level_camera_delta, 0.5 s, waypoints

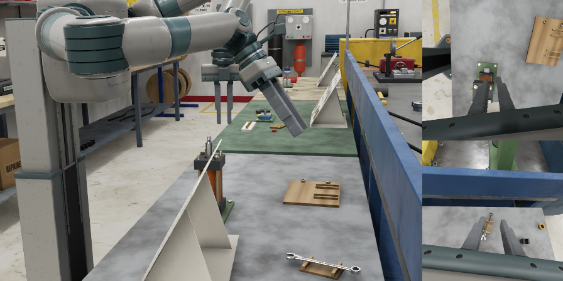R 181 229 1063, 54 82 -21, -36 0 -93, 38. L 31 291 1492, 0 100 0, 100 0 2, 19. Base. Camera 561, -1 23 97, 100 3 0

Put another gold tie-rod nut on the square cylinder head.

R499499500 L623553578500377500506 B500500500
